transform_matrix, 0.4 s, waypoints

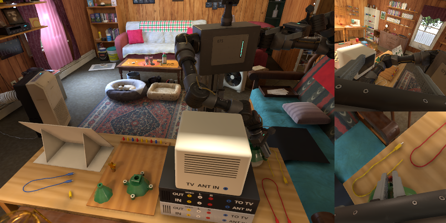R 582 63 852, 45 38 -81, 65 -76 0, 12. L 382 98 1391, 12 -98 -14, -99 -12 0, 110. Camera 1217 -547 1600, -83 13 -54, 17 98 -3
right matrix: 0.612 0.653 0.447 0.582 0.529 -0.757 0.383 0.063 0.588 0.002 -0.809 0.852; gripper: 0.012
left matrix: 0.013 -0.993 0.120 0.382 -0.135 -0.121 -0.983 0.098 0.991 -0.004 -0.135 1.391; gripper: 0.110

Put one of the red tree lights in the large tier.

right matrix: 0.616 0.653 0.441 0.581 0.527 -0.757 0.386 0.064 0.586 -0.005 -0.810 0.844; gripper: 0.008
left matrix: 0.013 -0.992 0.122 0.382 -0.135 -0.123 -0.983 0.098 0.991 -0.004 -0.135 1.391
